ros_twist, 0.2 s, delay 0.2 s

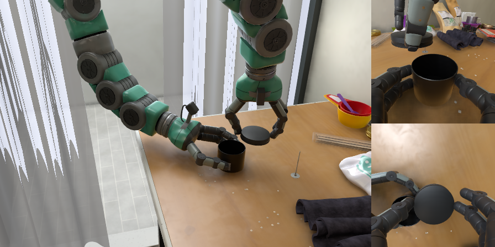R 814 -172 86, 12 16 -98, 92 -39 5, 64, tips 0 -37 145, 12 49 147, -12 39 148. L 755 -170 25, 69 -68 -25, -71 -71 0, 59, tips 0 39 145, 12 -37 147, -12 -37 147. Camera 443 -774 492, 28 82 -50, 95 -32 0

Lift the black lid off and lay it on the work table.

right_twist: {linear: {x: 0.103, y: -0.007, z: -0.089}, angular: {x: 0.00, y: 0.00, z: 0.00}}
right_gripper: {position: 0.049}
right_thumb: {thumb_x: 0.000, thumb_y: 0.000, thumb_z: 0.000}
right_index: {index_x: 0.000, index_y: 0.000, index_z: 0.000}
right_middle: {middle_x: 0.000, middle_y: 0.000, middle_z: 0.000}
left_twist: {linear: {x: -0.014, y: 0.014, z: 0.005}, angular: {x: 0.00, y: 0.00, z: 0.00}}
left_gripper: {position: 0.078}
left_thumb: {thumb_x: 0.000, thumb_y: 0.047, thumb_z: 0.000}
left_index: {index_x: 0.000, index_y: -0.048, index_z: 0.000}
left_middle: {middle_x: 0.000, middle_y: -0.048, middle_z: 0.000}
